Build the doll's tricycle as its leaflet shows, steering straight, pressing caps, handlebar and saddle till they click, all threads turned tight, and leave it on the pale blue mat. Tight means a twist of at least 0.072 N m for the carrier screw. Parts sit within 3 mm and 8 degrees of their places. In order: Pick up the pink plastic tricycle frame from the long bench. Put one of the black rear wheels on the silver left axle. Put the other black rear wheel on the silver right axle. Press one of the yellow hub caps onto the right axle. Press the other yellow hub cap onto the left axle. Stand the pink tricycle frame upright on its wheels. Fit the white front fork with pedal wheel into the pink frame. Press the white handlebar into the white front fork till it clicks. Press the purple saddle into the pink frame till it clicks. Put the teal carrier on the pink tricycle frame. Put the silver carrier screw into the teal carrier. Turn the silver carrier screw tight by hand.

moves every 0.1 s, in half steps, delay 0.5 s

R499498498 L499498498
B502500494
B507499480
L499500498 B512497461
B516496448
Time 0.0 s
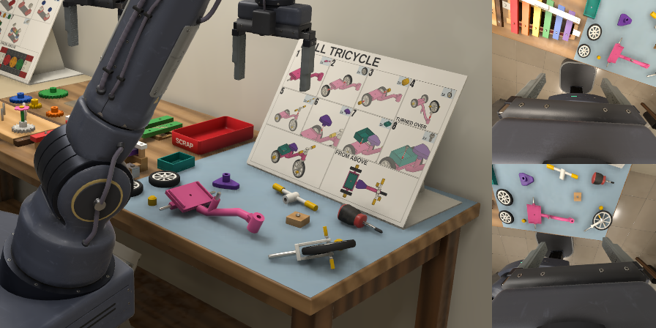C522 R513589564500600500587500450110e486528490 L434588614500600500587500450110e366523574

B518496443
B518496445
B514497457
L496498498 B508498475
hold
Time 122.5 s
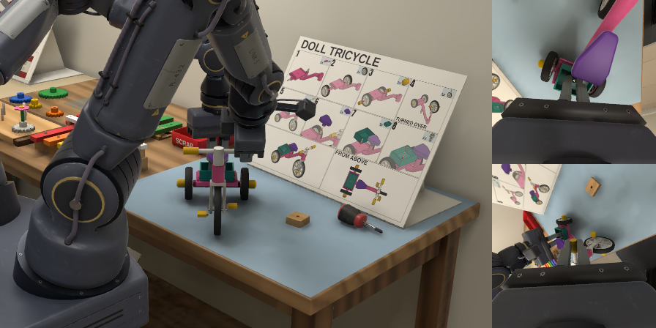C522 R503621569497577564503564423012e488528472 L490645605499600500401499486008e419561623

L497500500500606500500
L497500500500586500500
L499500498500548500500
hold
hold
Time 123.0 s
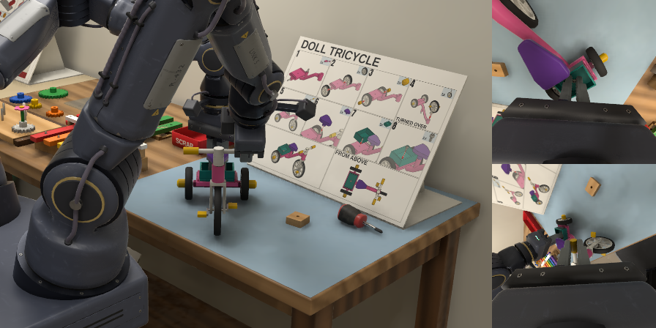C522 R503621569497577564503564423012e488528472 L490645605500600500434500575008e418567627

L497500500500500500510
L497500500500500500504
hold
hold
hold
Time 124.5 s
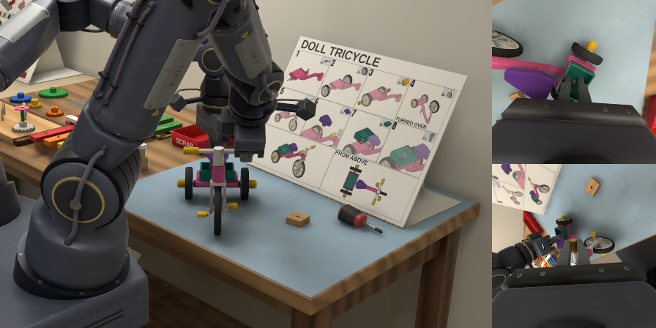C522 R503621569497577564503564423012e488528472 L490646605500600500442500581012e418566626

L499498498500394500500
L498498501500396500500
L497498500500396500500
L499498498500394500500
L499498498500394500500
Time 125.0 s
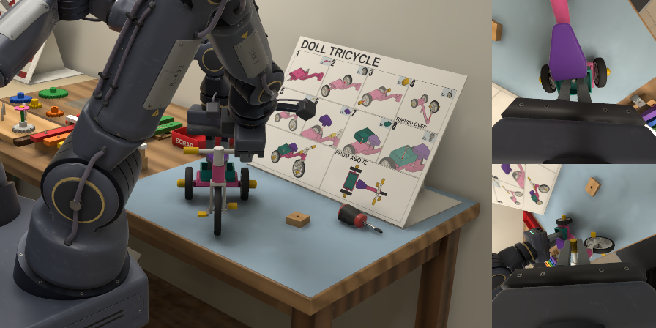C522 R503621569497577564503564423012e488528472 L490646605500600501400500498012e419560622

L497500500502396499500e506484482
L497498500502394499500
L497498500500394500500
L499498498500394500500
L499498498500394500500
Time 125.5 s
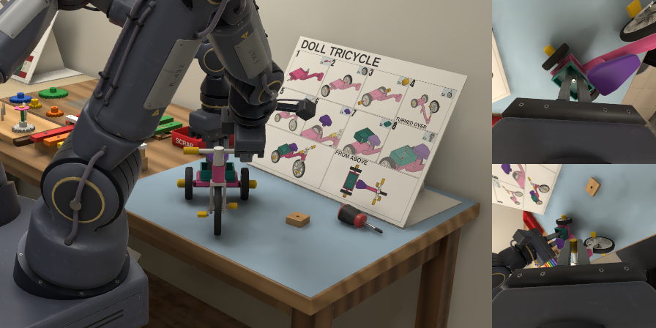C522 R503621569497577564503564423012e488528472 L490645605499600500445500416012e420554617

L497498500500394500500
L498498501502394499500e507486479
L497498500502396499500
L497500500500396500500
L499498498500396500500
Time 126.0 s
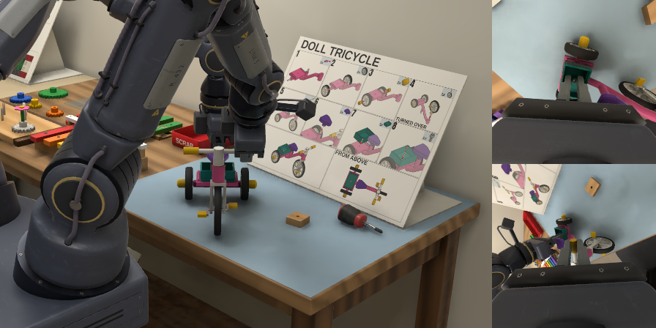C522 R503621569497577564503564423012e488528472 L490645605499600500538501408012e422549611

L499498498500394500500
L497498500502394499500
L497498500502394499500
L497498500500394500500e510492474
L497498500500396500500
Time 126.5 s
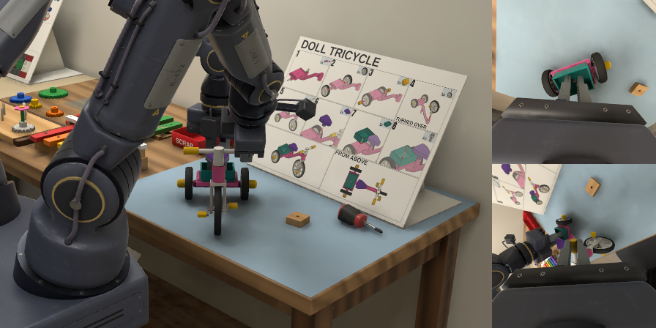C522 R503621569497577564503564423012e488528472 L490646605499600500598501480012e424545604

L498500501502396499500
L499498498502400499500
L497498500500436500500
L497498500500476500500
hold
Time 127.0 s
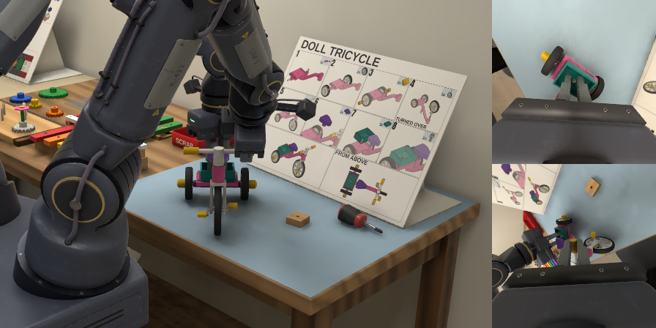C522 R503621569497577564503564423012e488528472 L490645605499600500571501570012e427542595

L497500500500500500488
hold
hold
hold
hold
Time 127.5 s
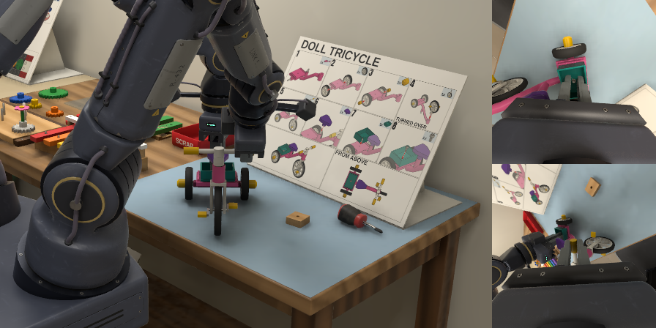C522 R503621569497577564503564423012e488528472 L490645605500600500520500598012e429541590

hold
L497498500500506500500
L497498500500542500500
L497498500500584500500e489508532
L497498500499604498500
L498498501499608498500
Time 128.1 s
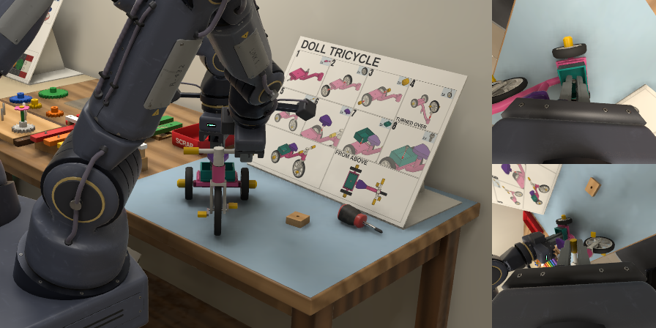C522 R503621569497577564503564423012e488528472 L490645605499600500520500598008e429541590

L499498498500612500500
L499498498500612500500
L499498498498612501500e489518537
L497498500498612501500
L497498500500612500500
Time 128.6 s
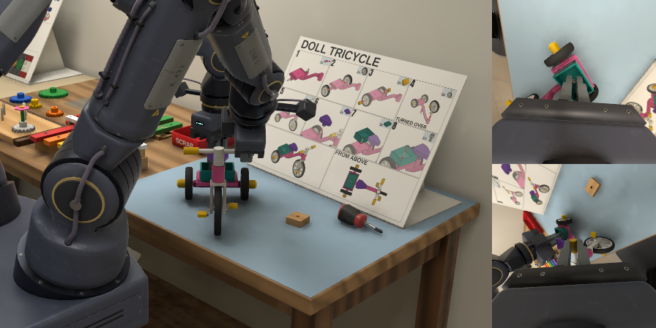C522 R503621569497577564503564423012e488528472 L490645605500600500572500569008e426542597

L497498500500610500500
L497498500500610500500
L498500501498606501500
L499500498498582501500e496520527
L499498498500554500500
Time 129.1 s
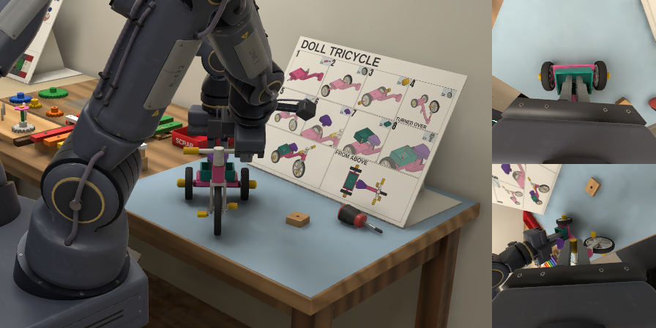C522 R503621569497577564503564423012e488528472 L490645605499600500596501472008e423546606

L497498500500540500500
L497498500500536500500
L497498500500536500500
L499498498500540500500
L499500498500564500500
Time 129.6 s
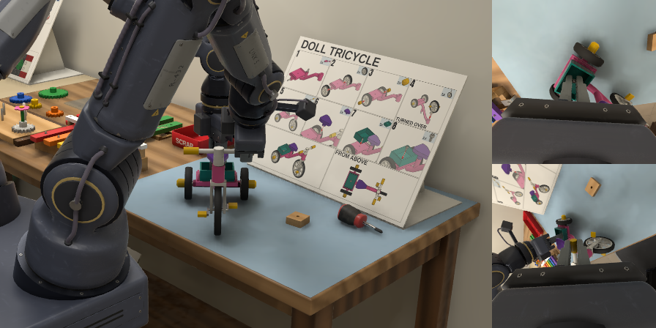C522 R503621569497577564503564423012e488528472 L490645605499600500539501408008e422550612

L497500500499592498500
L497498500499608498500e491524528
L497498500500610500500
L498498501500612500500
L497498500500612500500
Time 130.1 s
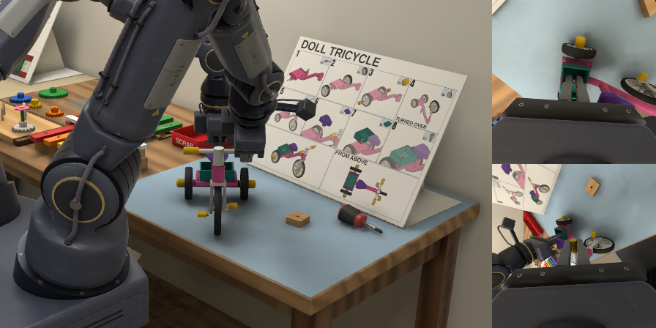C522 R503621569497577564503564423012e488528472 L490645605499600501503501400008e421552614

L497498500500610500500e498528522
L499498498500612500500
L500500500500612500500
L498498501500612500500
L497498500500612500500e497528518
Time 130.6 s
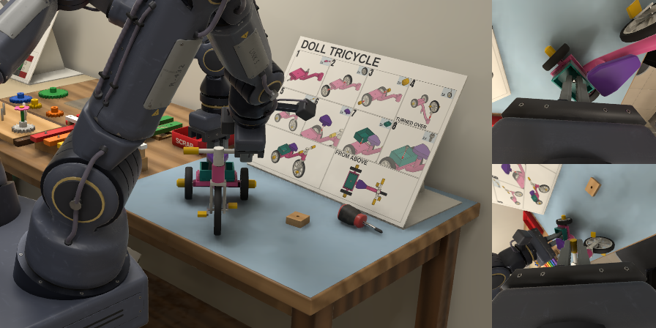C522 R503621569497577564503564423012e488528472 L490646605500600500418500443008e419558620

L497500500500612500500
L497500500500610500500
L499498498500606500500
L497498500500570500500
L499500498500528500500
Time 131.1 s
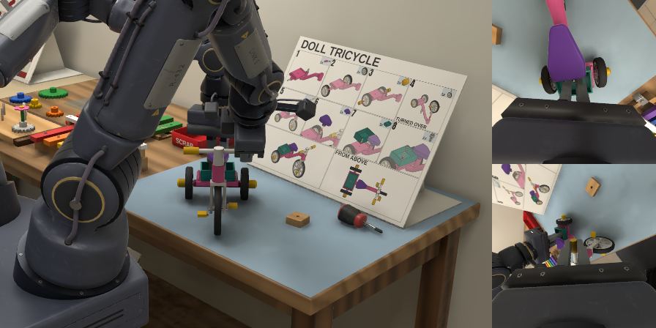C522 R503621569497577564503564423012e488528472 L490645605500600500409499541008e418565626

hold
hold
hold
hold
L497498500500500500510
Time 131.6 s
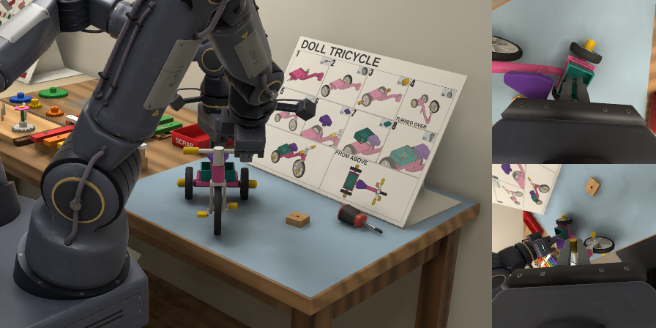C522 R503621569497577564503564423012e488528472 L490646605500600500468500595008e418568628

L497498500500500500504
hold
hold
hold
hold
L500498500500480500500
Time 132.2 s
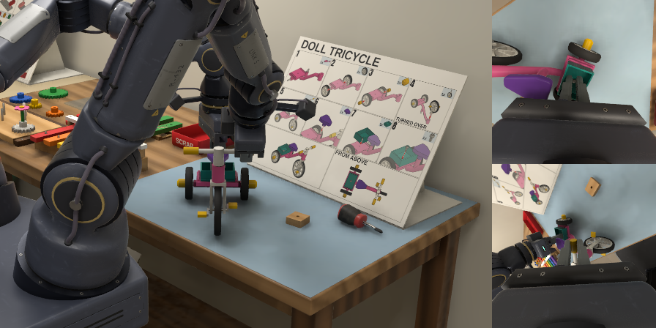C522 R503621569497577564503564423012e488528472 L490646605500600500469500595008e418568628

L500498500500440500500e502494496
L497498500502408499500
L497498500502396499500
L499498498500394500500e503482488
L499500498500396500500
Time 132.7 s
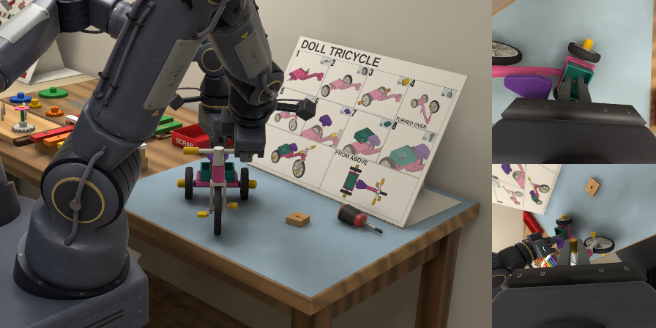C522 R503621569497577564503564423012e488528472 L490646605500600500467500594012e418568628

L497498500500394500500
L497498500500394500500
L497498500500396500500e504482486
L499498498502394499500
L499498498500394500500
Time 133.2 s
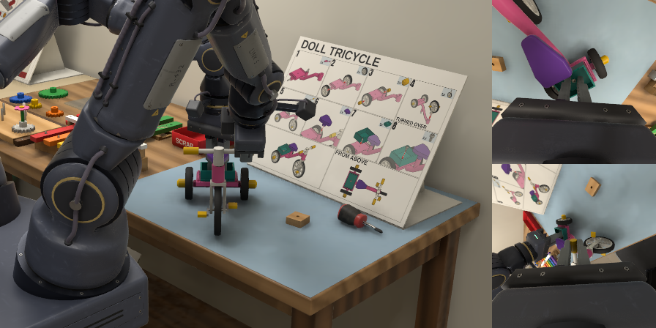C522 R503621569497577564503564423012e488528472 L490646605500600500407500537012e418563624

L499498498500394500500
L498498501500396500500e506484482
L497500500500396500500
L497498500500394500500
L497498500500396500500
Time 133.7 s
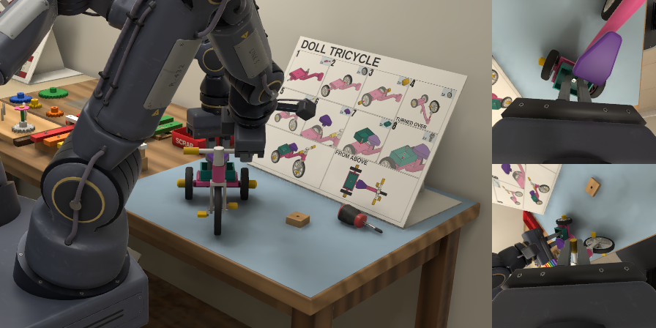C522 R503621569497577564503564423012e488528472 L490646605500600500417500444012e419557620

L497498500500394500500
L499498498500394500500e508486478
L499498498500394500500
L497498500500394500500
L497498500501396502500
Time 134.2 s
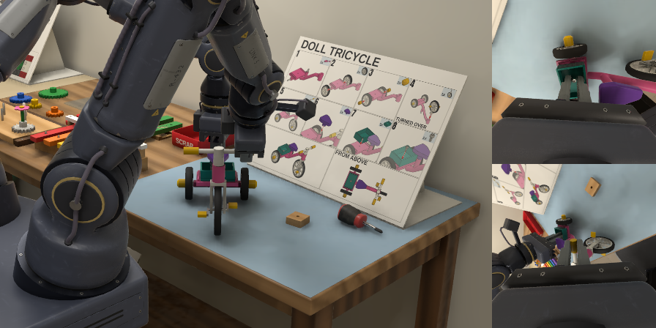C522 R503621569497577564503564423012e488528472 L490645605500600500500500400012e421551614

L499498498500396500500e510486477
L499498498502394499500
L497498500502394499500
L497498500500396500500
L497498500500394500500
